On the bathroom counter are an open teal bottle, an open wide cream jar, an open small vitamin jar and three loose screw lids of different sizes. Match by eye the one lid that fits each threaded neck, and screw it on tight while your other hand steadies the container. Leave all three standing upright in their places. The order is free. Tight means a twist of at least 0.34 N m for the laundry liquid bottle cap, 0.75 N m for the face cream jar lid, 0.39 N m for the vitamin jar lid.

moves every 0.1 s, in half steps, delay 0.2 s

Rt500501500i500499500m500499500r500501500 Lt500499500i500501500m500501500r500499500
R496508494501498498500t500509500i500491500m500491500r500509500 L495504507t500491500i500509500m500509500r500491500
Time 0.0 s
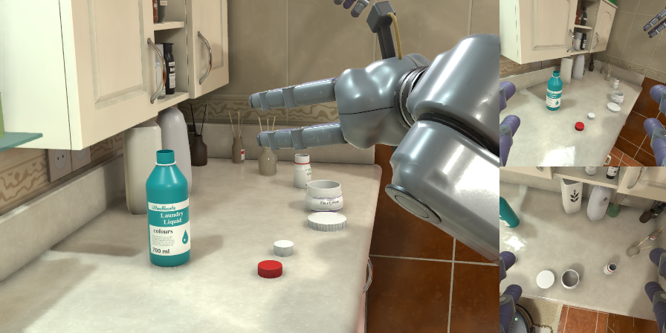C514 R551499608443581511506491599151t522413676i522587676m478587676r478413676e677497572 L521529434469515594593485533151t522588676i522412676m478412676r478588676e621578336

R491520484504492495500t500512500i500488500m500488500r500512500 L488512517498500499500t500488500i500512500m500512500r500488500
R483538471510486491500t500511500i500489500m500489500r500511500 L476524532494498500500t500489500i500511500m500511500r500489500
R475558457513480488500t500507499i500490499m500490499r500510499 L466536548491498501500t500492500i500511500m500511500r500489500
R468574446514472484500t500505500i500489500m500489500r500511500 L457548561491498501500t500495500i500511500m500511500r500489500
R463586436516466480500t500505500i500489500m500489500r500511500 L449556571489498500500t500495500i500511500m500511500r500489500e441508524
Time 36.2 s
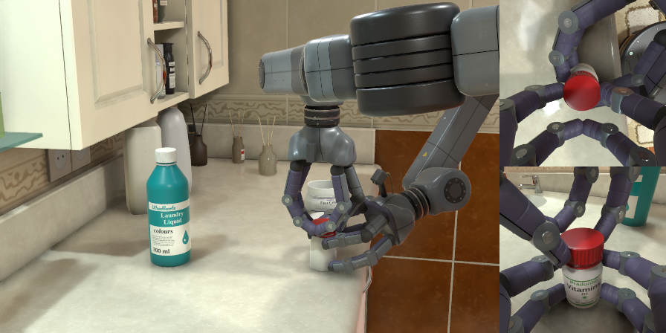C514 R531607518411530465463500593033t522474675i522526674m478527674r478472675e643506584 L528594513500600500589500455034t524525675i522472676m478494670r478507670e536515408

Ri502458481m502456479r502547474 L501500498500502500500t500498500i500503500m500502500r500498500
Ri502458481m502456479r502547474 L501498498500500500500t500501500i500499500m500499500r500501500
Ri502458481m502456479r502547474 Lt499502500i500498500m500498500r500502500
R501500498500496500500i502458481m502456479r502547474 L500494500t499503499i500497499m500497499r500503499
R500500500i502458481m502456479r502547475 L500488500t499506500i500494500m500489502r500511502
Ri502458481m502456479r502547475 L500476500t499511500i500491500m500479504r500521504
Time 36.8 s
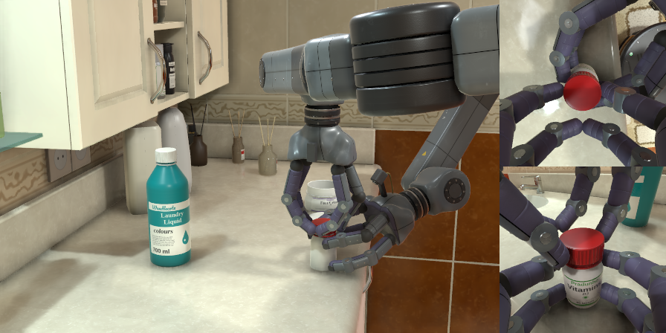C514 R531607518412530464462500592033t522474675i522527674m478528675r478472675e643506584 L528594513500600500589500455041t524529676i522469676m478491671r478509671e536515408

Ri502458481m502455479r502546475 L500466500t499507500i500495500m500479504r500521504
Ri502458481m502455479r502546475 L500462500t499501500i500501500m500484503r500515503e498490499
Ri502458481m502455479r502546475 L501464498i500502500r500508501e498492499
Ri502458480m502455478r502546474 L501468498i500502500m500495501r500504501
Ri502458481m502455478r502546475 L500476500
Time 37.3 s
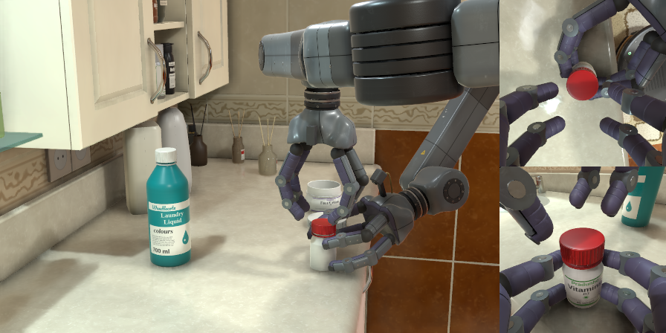C514 R531607518412530463461500592033t522474675i522527675m478528675r478472675e643506584 L527586513500600500589500455054t523537676i522463676m478468675r478532675e535512408

Ri502458481m502455478r502546475 L500486500
Ri502458480m502455478r502546475 Lr500501500
Ri502457480m502455478r502546475
Ri502457480m502455478r502546475
Ri502458481m502455478r502546475
Ri502458481m502455478r502546475
Ri502458480m502455478r502546475
Ri502457480m502455478r502546475 L502496501
Ri502458481m502455478r502546475 L500492500
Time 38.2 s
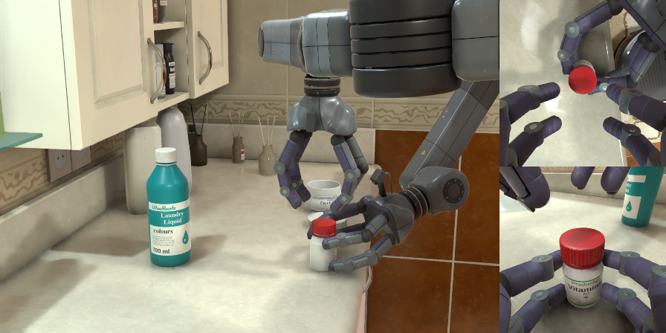C514 R531607518412530463461500592033t522474675i522527675m478528675r478472675e643506584 L527581513500600500589500455052t522535676i522464676m478465676r478535676e535510407

Ri502458481m502455478r502546475 L501484498
Ri502458481m502455478r502546475 L501478498
Ri502458481m502455478r502546475 L501474496
Ri502458481m502455478r502546475 L499472496
R500492500i502458481m502455478r502546475 L498470493
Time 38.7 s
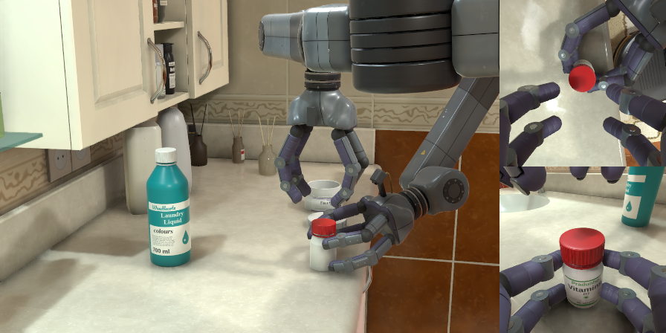C514 R531607518412530463461500592033t522474675i522527675m478528675r478472675e643506584 L528578513500600500589500455052t522535676i522464676m478465676r478535676e535509407

R501482503i502458481m502455478r502546475 L499470491
R500464511500502500500i502458481m502455478r502546475 L500470489
R502448520500504500500i502458481m502455478r502546475 L500472487
R501432539500508500500i502458481m502455478r502546475e564456486 L498472487
R502420554501512498500i502458481m502455478r502546475e578452477 L499472485
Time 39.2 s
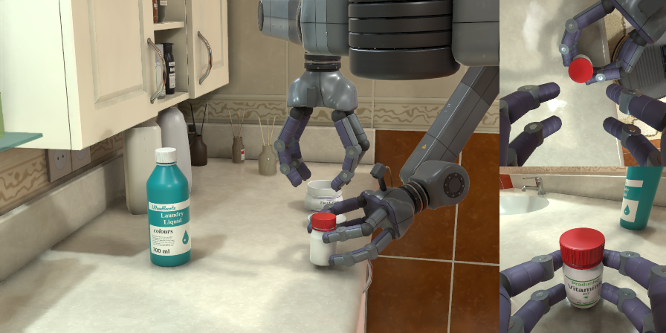C514 R531603519412530463462501592033t522474675i522527675m478528675r478472675e646503584 L527570511500600500589500455052t522535676i522464676m478465676r478535676e534505405

R502420566501514498500i502458481m502455478r502546475 L499472485
R503426575501514498500i502458481m502455478r502546475 L499472485
R502440585498516499500i502458481m502455478r502546475 L499474485
R499452593498518499500i502458481m502455478r502546475 L498474487
R501464600501518498500i502458481m502455478r502546475 L496474486
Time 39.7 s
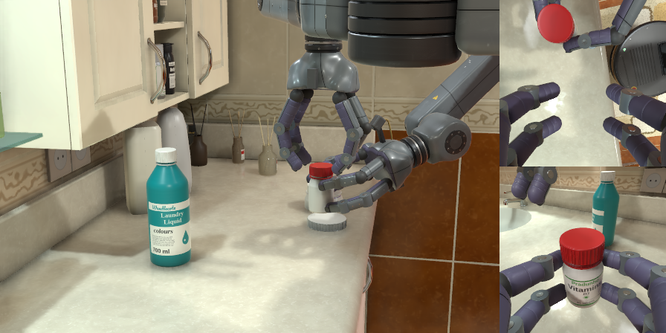C514 R532583535409532474472501596033t522474675i522527675m478528675r478473675e665489577 L527563507500600500589500455052t522535676i522464676m478465676r478535676e533502401

R502472603501516498500i502458481m502455478r502546475 L497474484
R501480604500516500500i502458481m502455478r502546475e510480489 L499472485
R501486604502518501500i502458481m502455478r502546475 L500472487
R503490605500518500500i502458481m502455478r502546475 L498474487
R503496607500516500500i502458481m502455478r502546475 L499474485
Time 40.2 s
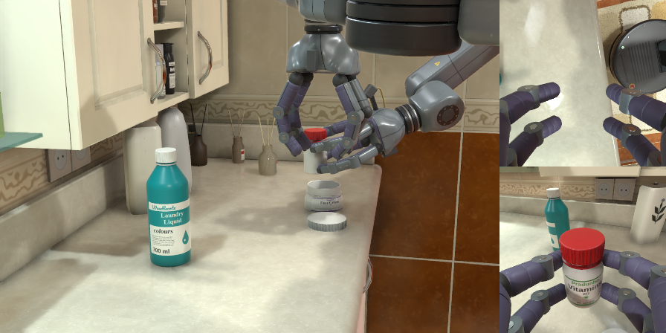C514 R532573563406533488488501599033t522474675i522527675m478528675r478473675e670478572 L526555503500600500589500455052t522535676i522464676m478465676r478535676e532498398

R501498606500516500500i502458481m502455478r502546475 L497474484
R501502604501518498500i502458481m502455478r502546475 L498472487
R503506605503518499500i502458481m502455478r502546475 L499472485
R503508605502518501500i502458481m502455478r502546475e492520510 L499472485
R501514604500518500500i502458481m502455478r502546475e489526513 L499474485
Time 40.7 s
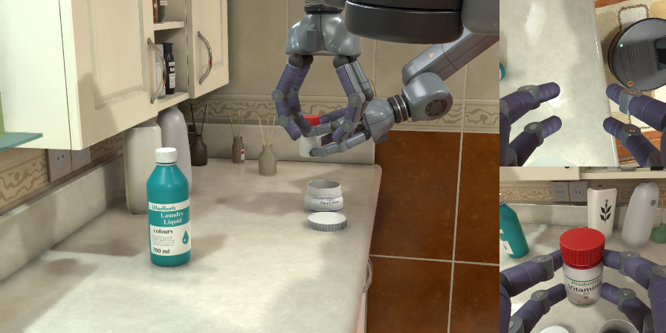C514 R532573593406534503504502600033t522474675i522527675m478528675r478473675e668476573 L526548499500600500589500455052t522535676i522464676m478465676r478535676e532495394

R500520602500518500500i502458481m502455478r502546475 L498474487
R503530601502518501500i502458481m502455478r502546475 L498474487
R502540596502518501500i502458481m502455478r502546475 L498476487
R500552589500518500500i502458481m502455478r502546475 L500480489
R501566581500518500500i502458481m502455478r502546475 L499484491
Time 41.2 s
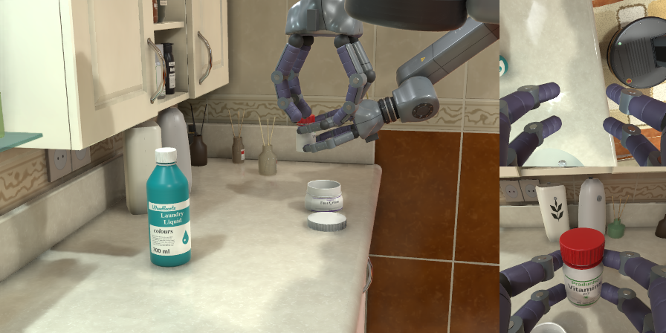C514 R533578623407533518519501598033t522474675i522527675m478528675r478473675e663482577 L526541495500600500589500455052t522535676i522464676m478465676r478535676e532492391

R501574570502518501500i502458481m502455478r502546475 L498488493
R500578561502516501500i502458481m502455478r502546475 L499492496
R501572547502512501500i502458481m502455478r502546475
R501560532502510501500i502458481m502455478r502546475
R500544517i502458481m502455478r502546475
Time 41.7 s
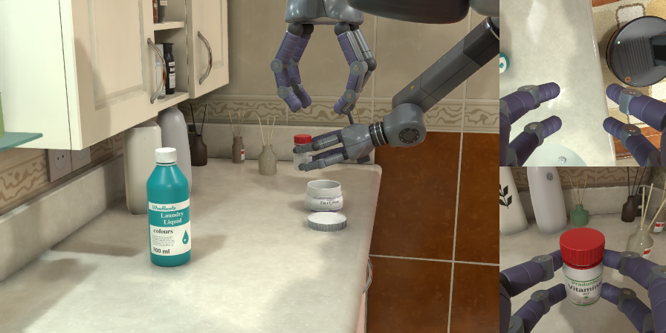C514 R533596645411533532534501594033t522474675i522527675m478528675r478473675e651496583 L525537494500600500589500455052t522535676i522464676m478465676r478535676e532491390

R501528504i502458481m502455478r502546475
R501516498i502458481m502455478r502546475
R503508499500502500500i502458481m502455478r502546475
R501504498i502458481m502455478r502546475
Ri502458481m502455478r502546475
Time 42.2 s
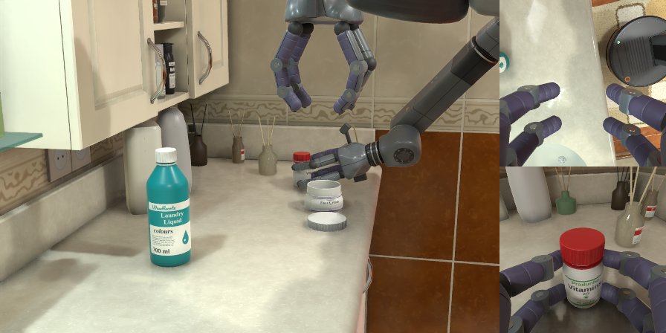C514 R533607650412532535538500593033t522474675i522527675m478528675r478473675e644504584 L525536493500600500589500455052t522535676i522464676m478465676r478535676e532491390

Ri502458481m502455478r502546475
Ri503458481m502455478r502546475
Ri503458481m502455478r502546475
Ri503458481m502455478r502546475
Rt499519493i502475492m502473491r502528489
Rt500502500i500497500m500497500r500503500
R503502499t500499500i500501500m500501500r500499500
Rt500498500i500502500m500502500r500498500
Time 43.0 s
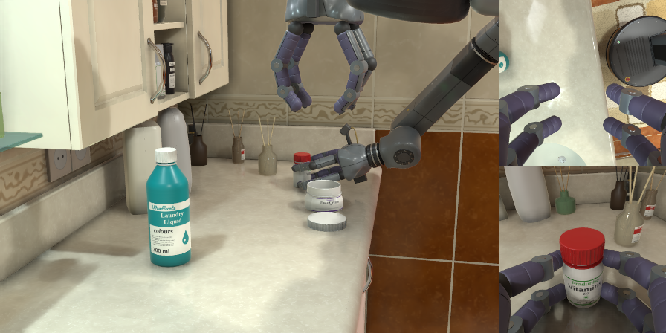C514 R533607650412532536538501592034t522474675i522527675m478529675r478472675e643504584 L525536493500600500589500455052t522535676i522464676m478465676r478535676e532491390

R501502498t500497499i500502499m500502499r500497499
R503500497t500493500i500506500m500506500r500494500
R510496495t500483500i500517500m500517500r500485500
R517492493t500485501i500517501m500514501r500486501 L501498498
R522490491i500511500m500509500
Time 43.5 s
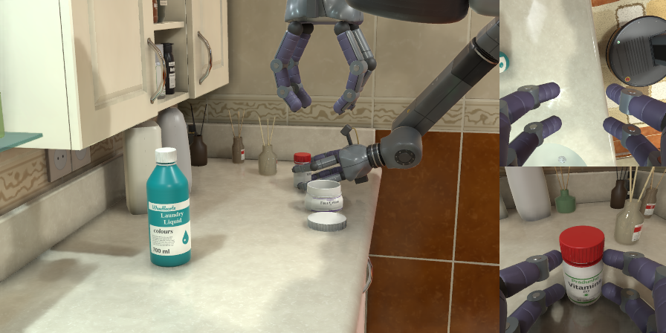C514 R534607650413532536538501592047t522467675i522533675m478534675r478466675e644504584 L525537493500600500589500455052t522535676i522464676m478465676r478535676e532491390

R527490488i500503500
R525492490
R517494493
R510496495
hold
